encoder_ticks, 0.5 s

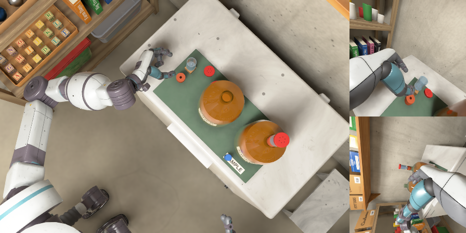R joints 75 37 18 143 76 -85 132, 557 -208 397, 30 94 17, 89 -21 -41, 119, tips 21 -14 152, 30 130 154, 6 130 155. L joints 78 50 -24 122 23 -90 112, 815 317 134, 68 -37 -63, -48 -88 0, 34, tips 21 -20 153, 21 -95 155, 8 -54 93. Torso joints 275. Base. Camera 617 33 1403, 7 9 -99, 79 -61 0
2906,2474,2257,3671,2915,1079,3549,119,21,-14,152,30,130,154,6,130,155,2935,2613,1771,3442,2311,1023,3327,34,21,-20,153,21,-95,155,8,-54,93,275,0,0,2048

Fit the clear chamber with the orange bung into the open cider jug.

2906,2474,2257,3671,2915,1079,3549,119,21,-14,152,30,130,154,6,130,155,2941,2570,1734,3388,2263,1056,3325,34,22,-20,153,22,-95,155,8,-54,93,275,0,0,2048
